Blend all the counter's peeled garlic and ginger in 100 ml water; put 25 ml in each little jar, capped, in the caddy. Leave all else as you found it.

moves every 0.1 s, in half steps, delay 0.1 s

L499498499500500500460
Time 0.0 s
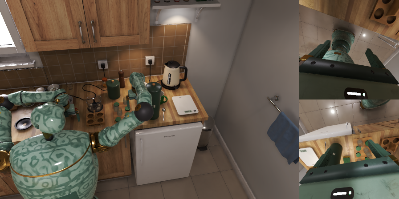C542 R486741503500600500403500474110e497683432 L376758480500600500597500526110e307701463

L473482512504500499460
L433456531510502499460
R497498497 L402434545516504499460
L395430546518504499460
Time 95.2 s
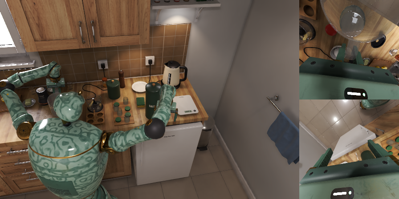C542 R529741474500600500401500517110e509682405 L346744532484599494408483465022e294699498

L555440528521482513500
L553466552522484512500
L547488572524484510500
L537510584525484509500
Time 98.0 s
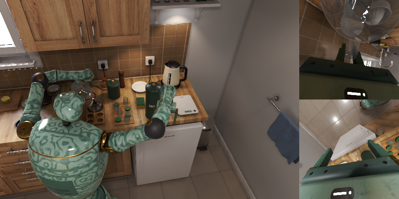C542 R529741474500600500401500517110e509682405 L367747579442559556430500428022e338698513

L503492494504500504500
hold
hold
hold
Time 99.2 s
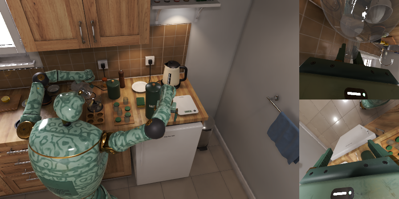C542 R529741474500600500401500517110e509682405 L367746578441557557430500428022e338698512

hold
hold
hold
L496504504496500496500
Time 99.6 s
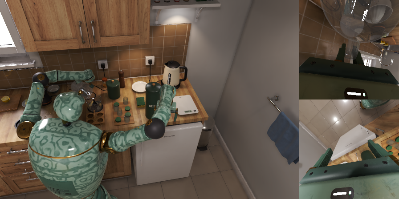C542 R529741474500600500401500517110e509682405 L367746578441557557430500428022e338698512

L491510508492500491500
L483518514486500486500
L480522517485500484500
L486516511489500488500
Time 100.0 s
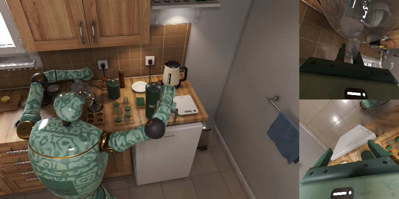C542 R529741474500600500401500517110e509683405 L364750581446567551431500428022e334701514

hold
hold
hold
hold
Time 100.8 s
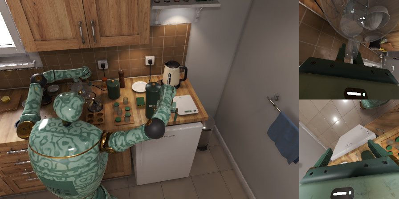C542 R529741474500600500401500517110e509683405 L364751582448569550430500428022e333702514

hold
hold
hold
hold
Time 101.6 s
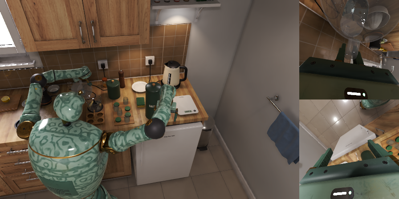C542 R529741474500600500401500517110e509682405 L364751582448569550430500428022e333702514

hold
hold
hold
hold
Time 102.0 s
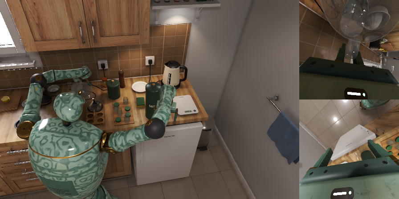C542 R529741474500600500401500517110e509682405 L364751582448569550430500428022e333702514

hold
hold
hold
hold
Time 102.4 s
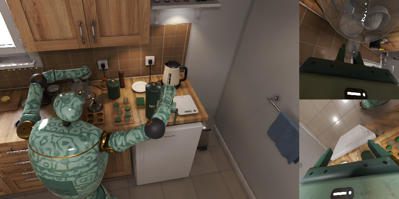C542 R529741474500600500401500517110e509682405 L364751582448569550430500428022e333702514

hold
hold
hold
hold
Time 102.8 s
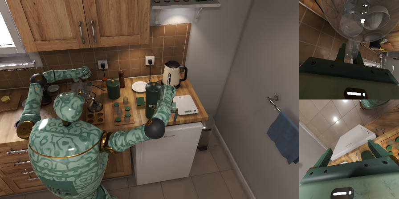C542 R529741474500600500401500517110e509682405 L364751582448569550430500428022e333702514

hold
hold
hold
hold
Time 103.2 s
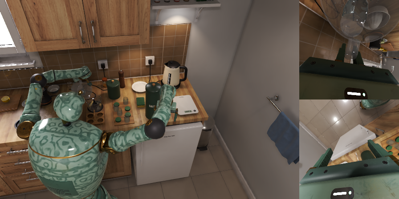C542 R529741474500600500401500517110e509682405 L364751582448569550430500428022e333702514

hold
hold
hold
hold
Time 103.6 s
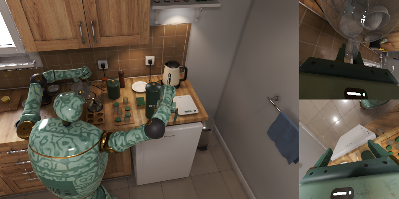C542 R529741474500600500401500517110e509682405 L364751582448569550430500428022e333702514

hold
hold
hold
hold
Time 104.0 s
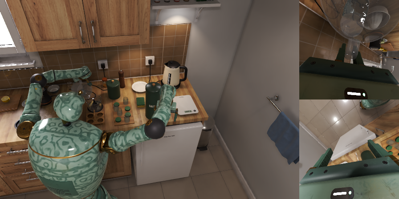C542 R529741474500600500401500517110e509682405 L364751582448569550430500428022e333702514

hold
hold
hold
hold
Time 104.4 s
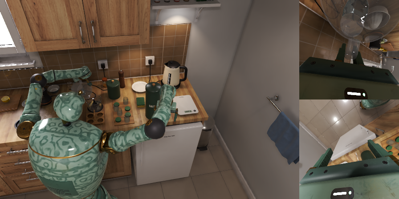C542 R529741474500600500401500517110e509682405 L364751582448569550430500428022e333702514

hold
hold
hold
hold
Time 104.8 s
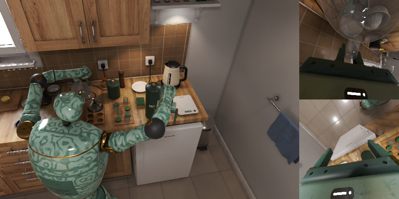C542 R529741474500600500401500517110e509682405 L364751582448569550430500428022e333702514

hold
hold
hold
hold
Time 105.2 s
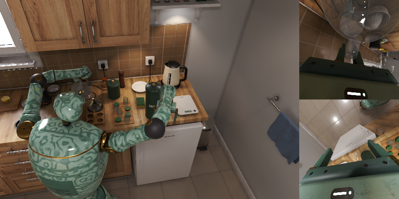C542 R529741474500600500401500517110e509682405 L364751582448569550430500428022e333702514

hold
hold
hold
hold
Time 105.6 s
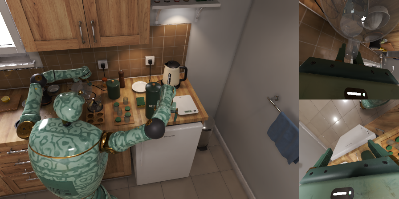C542 R529741474500600500401500517110e509682405 L364751582448569550430500428022e333702514

hold
hold
hold
hold
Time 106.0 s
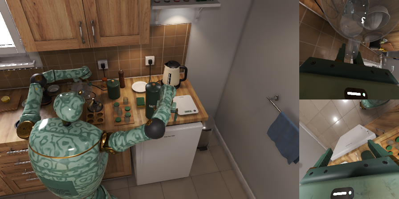C542 R529741474500600500401500517110e509682405 L364751582448569550430500428022e333702514

hold
hold
hold
hold
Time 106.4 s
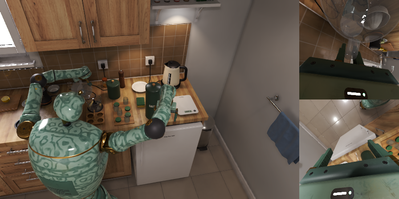C542 R529741474500600500401500517110e509682405 L364751582448569550430500428022e333702514

hold
hold
hold
hold
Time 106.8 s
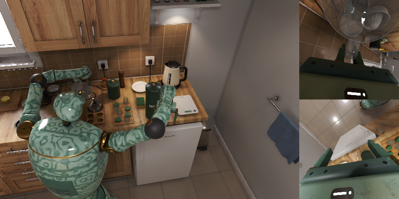C542 R529741474500600500401500517110e509682405 L364751582448569550430500428022e333702514

hold
hold
hold
hold
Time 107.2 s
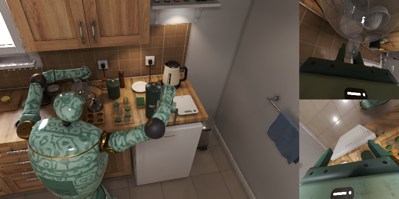C542 R529741474500600500401500517110e509682405 L364751582448569550430500428022e333702514

hold
hold
hold
hold
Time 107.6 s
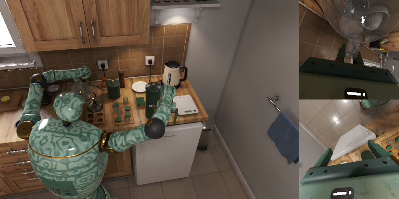C542 R529741474500600500401500517110e509682405 L364751582448569550430500428022e333702514

L481474474482506495500
L461452448462510489500
L445450428455514485500
L439470423458516485500
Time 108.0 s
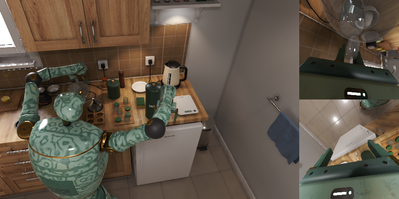C542 R529741474500600500401500517110e509682405 L357744573455581537426489434022e324696510

L436486420458518485500
L435496418456518484500
L435506418456520484500
L436520417458522482500
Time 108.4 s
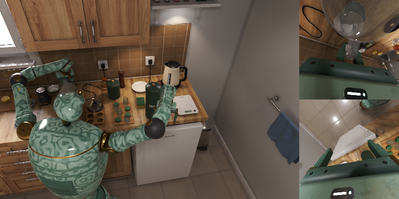C542 R529741474499600500401499517110e509683405 L344743557469594516416481449022e305695503

L443540424459522481500
L450558434461524480500
L464578448459526478500
L478590463461526477500
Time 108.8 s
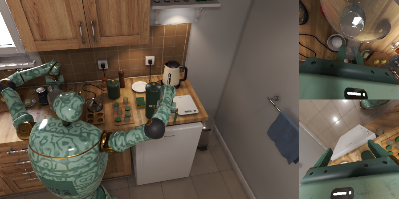C542 R529741474499600500401499517110e509683405 L334755543483598493406482470022e290703498

L486596471464526477500
L490594479468526475500
L493592481471524475500
L497584486476520478500
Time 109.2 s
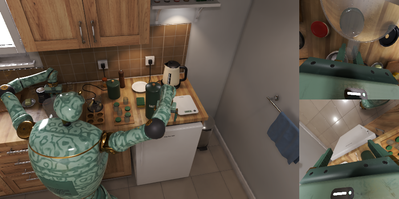C542 R529741474500600500401500517110e509683405 L332775538497596472401494491022e286716500

L500566492485512487500
L500546497
L500522500
hold
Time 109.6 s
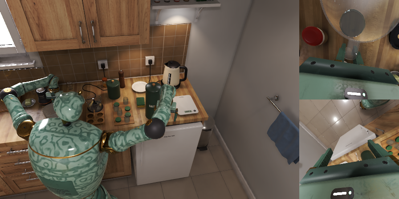C542 R529741474500600500401500517110e509683405 L332786537501594466400500496022e286721502

hold
hold
L500498497
hold
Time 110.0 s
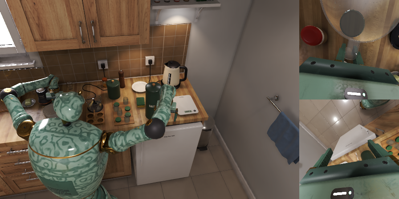C542 R529741474500600500401500517110e509682405 L332786537501594466400500496022e286721502

hold
hold
L501498499500500500538
hold
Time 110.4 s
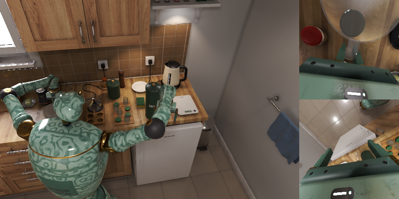C542 R529741474500600500401500517110e509682405 L332786537501594466400500496024e286721502

hold
hold
hold
hold
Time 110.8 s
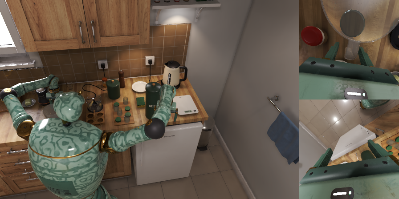C542 R529741474500600500401500517110e509683405 L332786537501594466400500496060e286721502

L498474507
L498428521503498500500
L497392525507496502500
L491380511510496502500
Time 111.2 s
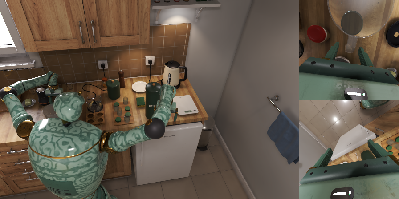C542 R529741474500600500401500517110e509682405 L332773541501595468400500495060e287715501

L471398487513496502500
L434428461514494503500
L406460443511494503500
L395484435511494503500
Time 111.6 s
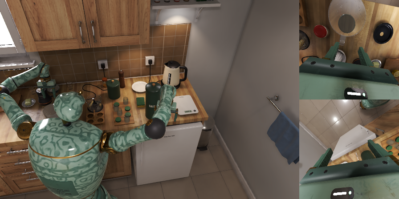C542 R529741474499600500401499517110e509683405 L320757535501597477400499491060e278711489

L394498433513494502500
L395504432513496502500e431578408
L398518435511496503500e442596411
L405540439511494503500
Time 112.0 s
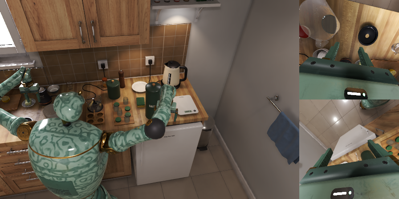C542 R529741474499600500401499517110e509683405 L299758521501599487401500487060e263725470

L424570453511494503500
Re500500500 L454598475511494503500e484578429
L478618491511494503500e491554439
L493624498511494503500
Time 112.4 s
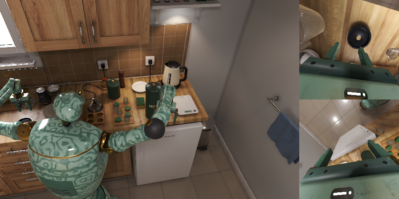C542 R529741474500600500401500517110e509683405 L288776515500600496402499483060e259742455

L499598501508496500500
L500548500
hold
L501500499
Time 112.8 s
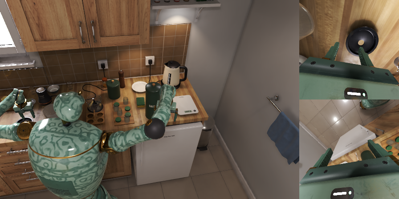C542 R529741474500600500401500517110e509683405 L288789515500600499402500481060e259746451

hold
hold
hold
hold
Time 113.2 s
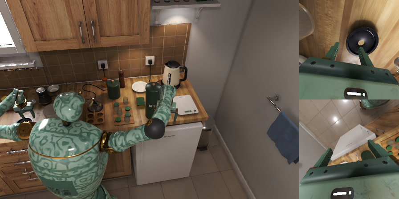C542 R529741474500600500401500517110e509683405 L288789515500600499402500481060e259746451

L503526500501500501467
L506554500e499498493
L507562499e497494491
L504550499e499494496
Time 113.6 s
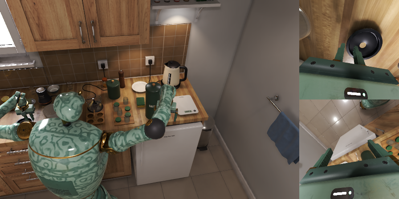C542 R529741474500600500401500517110e509683405 L289797515499600500402499481027e259745450

L504536499e499494499
L503524500e499494499
L501512499e499494499
Le499498496
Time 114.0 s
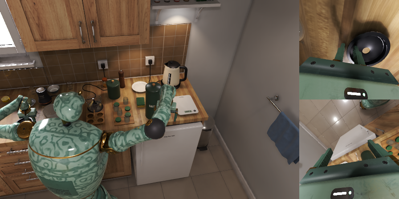C542 R529741474500600500401500517110e509682405 L290803515499600500402499481027e259744450

hold
hold
L500502500499500499473
hold
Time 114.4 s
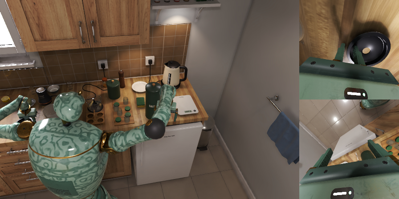C542 R529741474500600500401500517110e509683405 L290803514499600500402499481027e259744450

hold
hold
hold
hold
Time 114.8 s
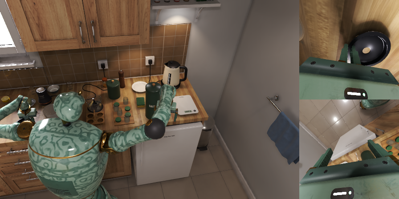C542 R529741474500600500401500517110e509683405 L290803515499600499402499481010e259744450

L500502500501500499500
hold
hold
hold
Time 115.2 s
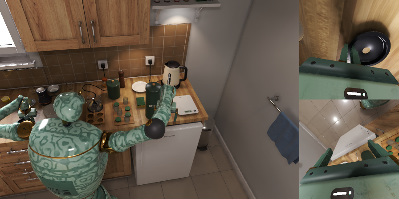C542 R529741474500600500401500517110e509683405 L290803515499600500402499481010e259744450

L501492501
L513452504
L527406510500504497500
L549386519499506499500
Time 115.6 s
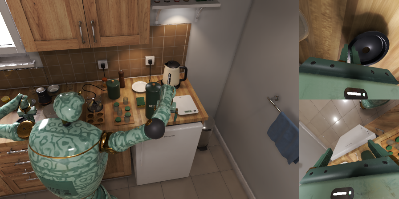C542 R529741474500600500401500517110e509683405 L292793516500600500402500482010e259742452

L567390527499506499500
L576394532499506499500
L579396532499506499500
L583404534500506497500e534434581
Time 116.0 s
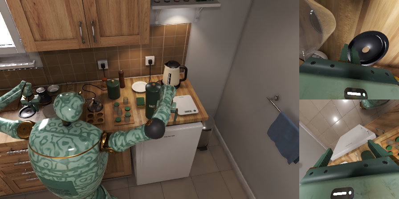C542 R529741474500600500401500517110e509683405 L307772522501600499401501486010e262732468

L590412538501506499500e542426581
L598428544501506499500
L610446547500506497500
L615468550500506497500
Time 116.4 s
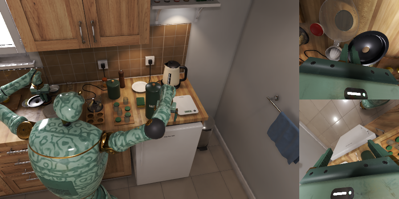C542 R529741474500600500401500517110e509682405 L327756532502600500401502490010e273717486

L618486553500506497500
L621500553501506496500
L621512553501506496500
L618524553503506497500
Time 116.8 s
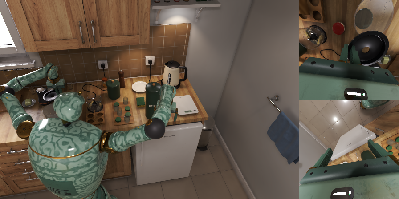C542 R529741474500600500401500517110e509682405 L351755543503600499400503494010e291712503

L615534553503506497500
L612544553503506497500
L611554551500506497500
L607560550500506497500
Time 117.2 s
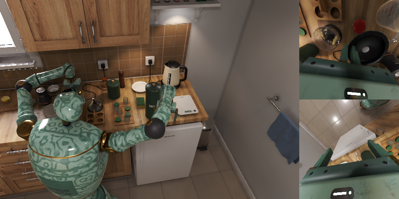C542 R529741474500600500401500517110e509682405 L375764554504600499400504499010e313715515

L597558546503506497500
L562538529
L522516512
L499502504
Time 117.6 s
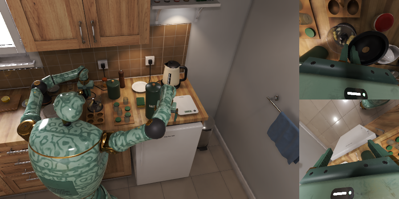C542 R529741474500600500401500517110e509682405 L389772560505600500400505502010e326719520

hold
hold
hold
hold
